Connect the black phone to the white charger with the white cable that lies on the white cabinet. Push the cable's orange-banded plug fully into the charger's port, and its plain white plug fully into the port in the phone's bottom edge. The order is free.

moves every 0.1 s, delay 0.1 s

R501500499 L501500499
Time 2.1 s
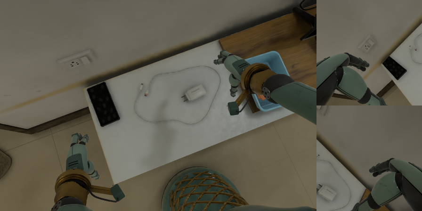C577 R543648303500600500464500593081t513490603i518589604m503590605e569565247 L456646251500600500536500407080t513510603i518411604m503410605e499564218

Lm500501500
Li498500500m500516499
Li496500500m500537488
Li496500500m501548468
Li497500500m502537463
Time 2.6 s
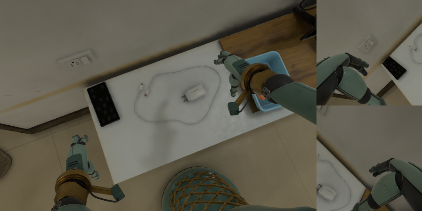C577 R543648303500600500464500593081t513490603i518589604m503590605e569565247 L456646251500600500536500407069t513510603i515411604m504446594e499564218

Lm502518471
Lm501505487
Lm500502494
Lm500500496
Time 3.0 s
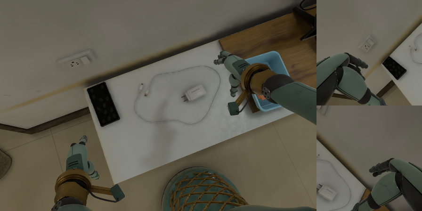C577 R543648303500600500464500593081t513490603i518589604m503590605e569565247 L456646251500600500536500407060t513511603i513411604m505464566e499564218

R501501499 L501501499
R501505499e499507502 L501505499e499506502
R500510499e499512502 L501510500e499512501
R500515500e499517501 L500515500e499517501
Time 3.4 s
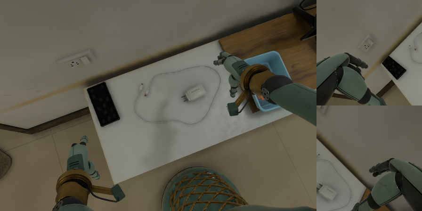C577 R543651303500600500464500593081t513490603i518589604m503590605e569568247 L456649251500600500536500407061t513511603i513411604m505463563e499567219

R501519500e499521502 L500519499e499520502
R501523499e499523504 L501523499e498523503
R501525499e499524505 L501525499e497523505
R501523499e499522504 L501523499e498522503
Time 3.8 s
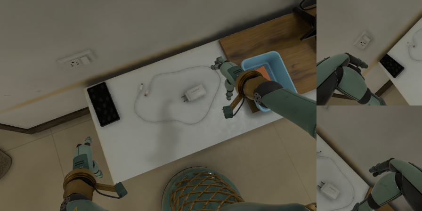C577 R543661303500600500464500593081t513490603i518589604m503590605e569577248 L456659251500600500536500407061t513511603i513411604m505463563e498576219

R501520499e499521502 L501520499e499521501
R501519499e499521501 L501519499e499521501
R501520499e499522502 L501520499e499521502
R500519500e499521502 L501519500e499521501
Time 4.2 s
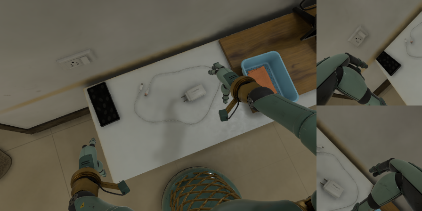C577 R543670303500600500464500593081t513490603i518589604m503590605e569586248 L456668251500600500536500407061t513511603i513411604m505463563e498585220

R500519500e499521502 L501519500e499521501
R501519499e500521501 L501519499e499521501
R501520499e500521502 L500520499e499521501
R501521499e499522502 L500521499e499522502
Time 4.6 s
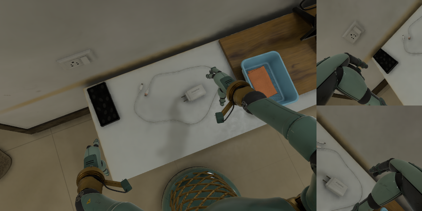C577 R543679303500600500464500593081t513490603i518589604m503590605e569595248 L456677251500600500536500407061t513511603i513411604m505463563e498594219

R500521499e499522502 L501521499e499522502
R500520499e499522502 L501520500e499521501
R501520500e499521502 L501519500e499521501
R501519500e499521502 L501519499e500521501
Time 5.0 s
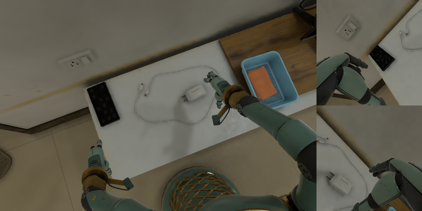C577 R543688303500600500464500593081t513490603i518589604m503590605e569604248 L456686252500600500536500407061t513511603i513411604m505463563e498603219

R501519499e499521501 L501520499e499521501
R501519499e499521501 L500519499e499521501
R500519499e499521502 L500519499e500521501
R500520500e499521502 L501520500e499521502
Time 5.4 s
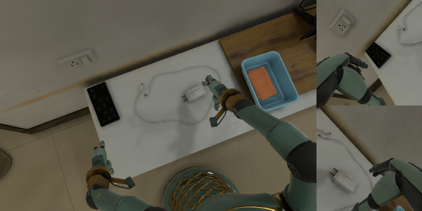C577 R543697303500600500464500593081t513490603i518589604m503590605e569613248 L456695251500600500536500407061t513511603i513411604m505463563e498612219

R501519500e500521501 L501518500e500520501
R501515499e501519498 L501514499e502519498
R501509499e501514498 L500509499e502514498
L500504499
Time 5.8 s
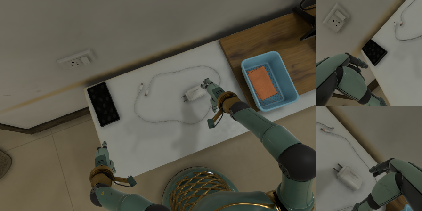C577 R543703303500600500464500593081t513490603i518589604m503590605e569621247 L456701251500600500536500407061t513511603i513411604m505463563e499620218

hold
hold
L501501500
hold
hold
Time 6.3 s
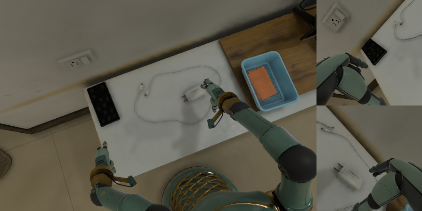C577 R543703303500600500464500593081t513490603i518589604m503590605e569621247 L456702251500600500536500407061t513511603i513411604m505463563e499620219

Le489495489
Le475489475
R500500499 Le468490468
Le467495468
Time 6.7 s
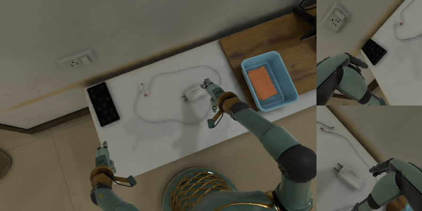C577 R543703303500600500464500593081t513490603i518589604m503590605e569621247 L456702251500600500536500407061t513511603i513411604m505463563e490616209

Le469499471
Le475502478
Le483503486
Le489503492
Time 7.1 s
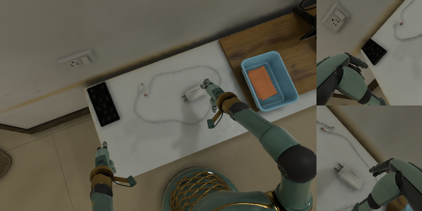C577 R543703303500600500464500593081t513490603i518589604m503590605e569621247 L456702251500600500536500407061t513511603i513411604m505463563e480616198

Le492502496
hold
Le496502499
hold
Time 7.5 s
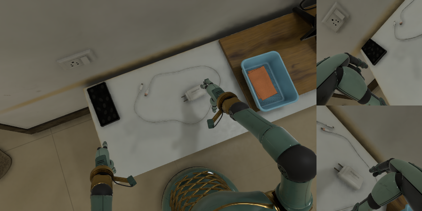C577 R543704303500600500464500593081t513490603i518589604m503590605e569621247 L456702251500600500536500407061t513511603i513411604m505463563e478617197

hold
Le496501500
hold
hold
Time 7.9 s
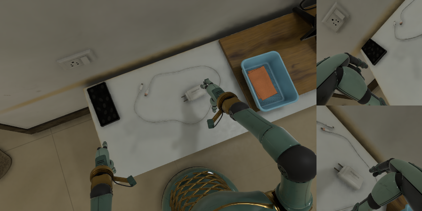C577 R543703303500600500464500593081t513490603i518589604m503590605e569621247 L456702251500600500536500407061t513511603i513411604m505463563e477617196

hold
Le497502499
Lt500498501i500502501
L504501506501498499500t500492501i499509500e498502506
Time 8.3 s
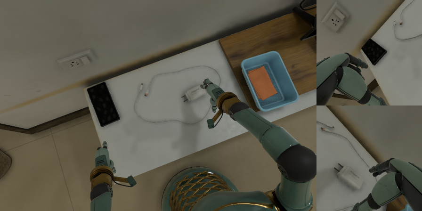C577 R543703303500600500464500593081t513490603i518589604m503590605e569621247 L456702251501600500536500407060t513510603i513411604m505463563e476617195

L507503515503494498500t500488497i499511497e500503515
L511506525504490497500t500488494i500512492e503504525
L516507533505487495500i500511487
L518508537506485494500t501497495i501510490
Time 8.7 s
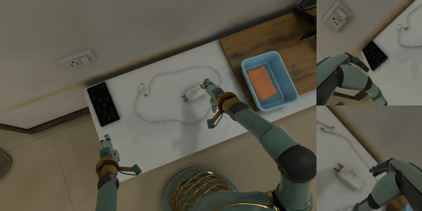C577 R543703303500600500464500593081t513490603i518589604m503590605e569621247 L461704262505600505549502413034t516492603i513427598m505463563e478619205

L518508538507485494500t497503492i501510494
L518509539508485494500i501510498
L518509539508484494500t499501487i501510499
L519508539507484494500t499492492i500505500
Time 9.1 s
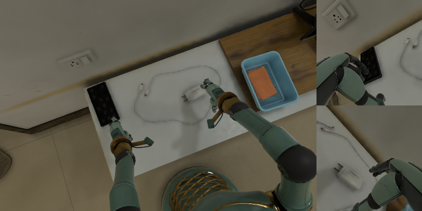C577 R543703303500600500464500593081t513490603i518589604m503590605e569621247 L469708280511598517568505427029t513494596i514440592m505463563e487624221

L519508539507485494500t500489495i500504500
L518509538508485494500t500490497i500502500
L515506529506489496500t501494499e530521521
L508502513503495498500t500498499e515511510
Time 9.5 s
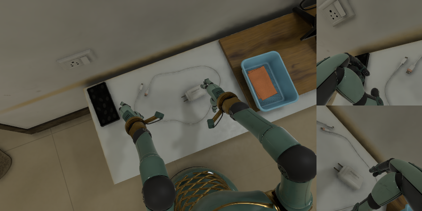C577 R543704303500600500464500593081t513490603i518589604m503590605e569621247 L476712296514595528582504444016t513483591i514443592m505463563e502633233

L502500503t500499500e503504503
L500499500t500497500e499502501
L500499499501500500500t501496500e499502501
Lt501498499i501503499m500500499
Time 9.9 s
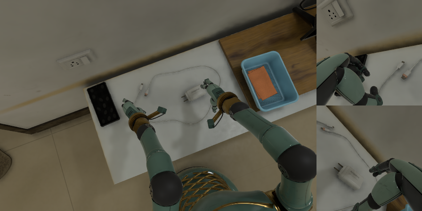C577 R543704303500600500464500593081t513490603i518589604m503590605e569621247 L477712297515594530583505445014t514480591i514443592m505463563e503633233

Lt500499500i500501500
Lt500498499i500503499
Lt500499500i499499500
Lm500500501
L500500498i500498501
hold
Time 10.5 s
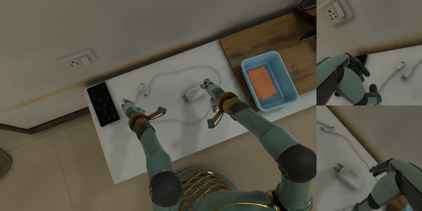C577 R543704303500600500464500593081t513490603i518589604m503590605e569621247 L477712297515594530583505445011t514478590i514444591m505463562e503633233

hold
hold
Le493501501
Le483499499
Le476500498
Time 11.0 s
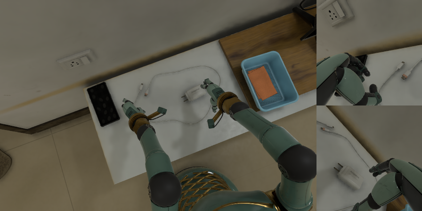C577 R543704303500600500464500593081t513490603i518589604m503590605e569621247 L477712297514594530583505445011t514478590i515443592m505463563e499633233

Le471502498
Le468504497
Le467507497
L501501500e471510498
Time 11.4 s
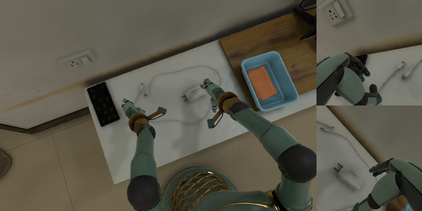C577 R543704303500600500464500593081t513490603i518589604m503590605e569621247 L477712297514594530583505445011t514478590i515443592m505463563e486633231

L503504507502497499500e487513505
L506506516503494497500
L511509526505490496500
L514512532506488495500
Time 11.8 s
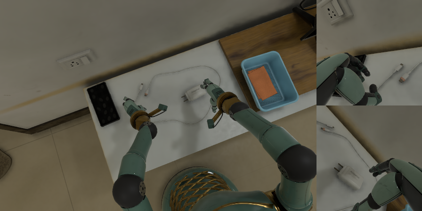C577 R543703303500600500464500593081t513490603i518589604m503590605e569621247 L479714302515593533587504451011t514478590i515443592m505463563e485640235

L513511531506489495500
L511509526505490496500
L508506518504493497500
L505504511503496498500
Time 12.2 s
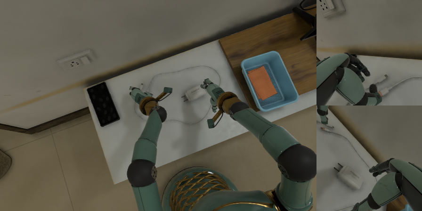C577 R543704303500600500464500593081t513490603i518589604m503590605e569621247 L484719315515589542594501466011t514478590i515443592m505463563e490652242

L502501505502498499500
hold
hold
L499501499
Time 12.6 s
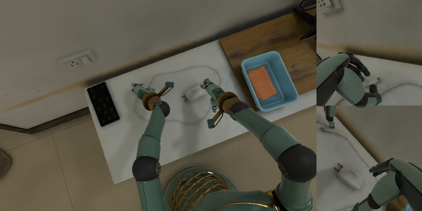C577 R543704303500600500464500593081t513490603i518589604m503590605e569621247 L485719318515588544595500468011t514478590i515443592m505463563e491654243

L493507501
L488512504
L488513505500499500500
L490512503
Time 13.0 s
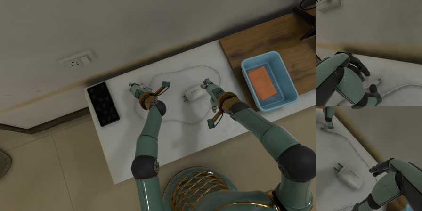C577 R543704303500600500464500593081t513490603i518589604m503590605e569621247 L481724320515589544595500469011t514478590i515443592m505463563e490659244

L494510501
L498509499
L500508499
L500507499
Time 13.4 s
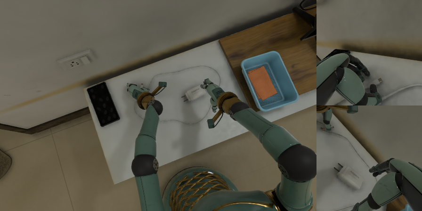C577 R543703303500600500464500593081t513490603i518589604m503590605e569621247 L479728320515588544595500469011t514478590i515443592m505463563e490664244

L500505498
hold
Lt499500501
hold
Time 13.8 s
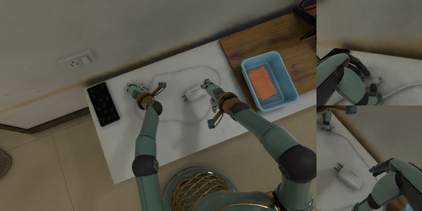C577 R543703303500600500464500593081t513490603i518589604m503590605e569621247 L479728320515588544595500469011t516477590i515443592m505463563e489664244

Lt498500502
hold
Lt497501502
Lt497501501
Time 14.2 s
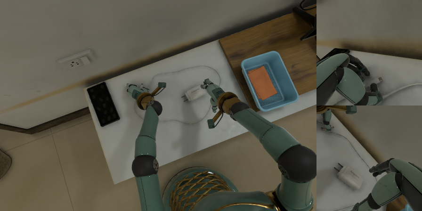C577 R543703303500600500464500593081t513490603i518589604m503590605e569621247 L479728320515588544595499469011t516477591i515443592m505463563e489664244

hold
L501502499t496501501
L501499499
L500498499t496501500
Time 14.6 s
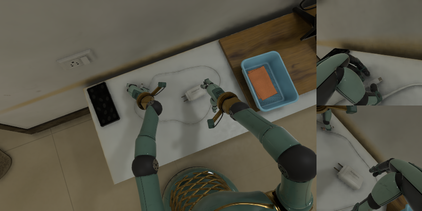C577 R543704303500600500464500593081t513490603i518589604m503590605e569621247 L479728320515588544595499469011t514477591i515443592m505463563e489664244

L497498500
L495499500
L495500500t501500500
L495500500
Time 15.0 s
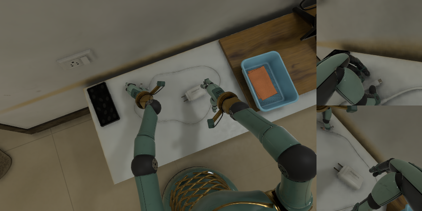C577 R543703303500600500464500593081t513490603i518589604m503590605e569621247 L477728321515588544595500469012t512478591i515443592m505463563e489664244

L495501499t502500500
L495502499
L496501500t502499499
L499501499t501499499
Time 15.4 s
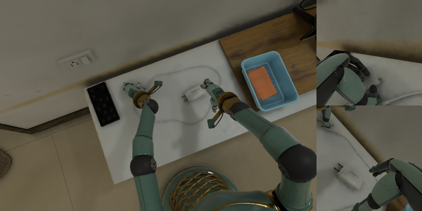C577 R543703303500600500464500593081t513490603i518589604m503590605e569621247 L475728322515588544595500469012t514478591i515443592m505463563e488666244

L502502498
L503502498
L503502498
L503503498
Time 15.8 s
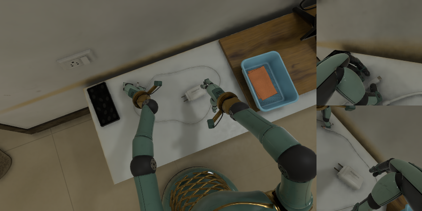C577 R543703303500600500464500593081t513490603i518589604m503590605e569621247 L476728321515588544595500469011t515477590i515443592m505463563e488666244

hold
Lt499501501
hold
hold
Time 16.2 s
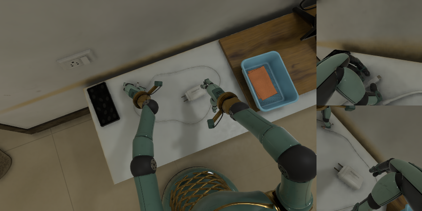C577 R543703303500600500464500593081t513490603i518589604m503590605e569621247 L476728321515588544595499469011t515477590i515443592m505463563e488666244

Lt498501501
hold
Lt498501500
Lt498501500
Le494509499
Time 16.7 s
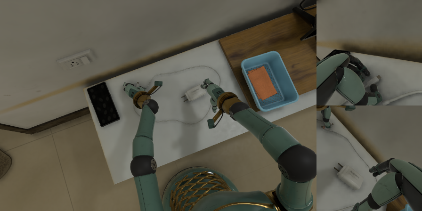C577 R543703303500600500464500593081t513490603i518589604m503590605e569621247 L476728321515588544595499469011t515477590i515443592m505463563e488666244

Lt498501500e489512498
Re500501501 Le491513498
Le493515498
Le495515499
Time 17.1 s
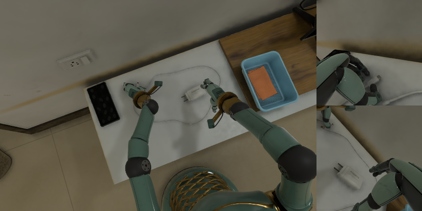C577 R543703303500600500464500593081t513490603i518589604m503590605e569621247 L476728321515588544595499469011t515477590i515443592m505463563e483670243

Le495515497
Le496516497
Lt497502501e498516498
Le499517497
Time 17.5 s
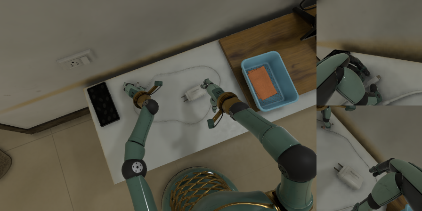C577 R543704303500600500464500593081t513490603i518589604m503590605e569621247 L476728321515588544595499469011t515477590i515443592m505463563e481675241

Le500517497
L500501498501496501500
L500498498501490501500
L499498499500488501500
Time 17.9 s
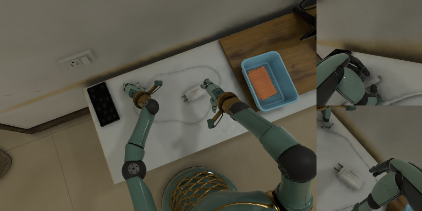C577 R543704303500600500464500593081t513490603i518589604m503590605e569621247 L476728321512588545597499476012t513478591i515443592m505463563e482679241

L497498500500490501500
L495499500501491501500
L494500499501492501500t501499500
L495500498500494500500t502499500
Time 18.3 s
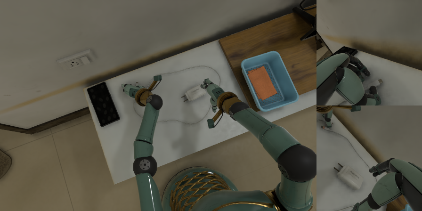C577 R543704303500600500464500593081t513490603i518589604m503590605e569621247 L473728322505588547599500490013t512479591i515443592m505463563e491679244

L495501496500495500500
L498501495
L502501496
L503501496
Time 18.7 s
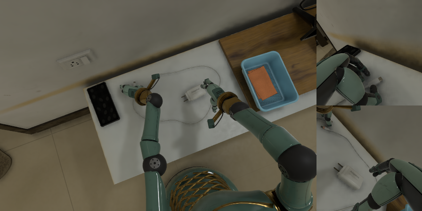C577 R543703303500600500464500593081t513490603i518589604m503590605e569621247 L472728322503588547600500494012t514478591i515443592m505463563e495680244

L502502496
hold
L501502497500499500500
Lt499500500
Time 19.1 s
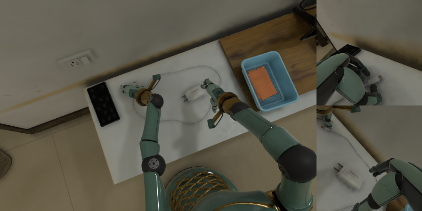C577 R543703303500600500464500593081t513490603i518589604m503590605e569621247 L473729321502588547600500495011t515477590i515444592m505463563e496680244

hold
Li499501500
L500501497t500496500i500505500
hold
Li501505500
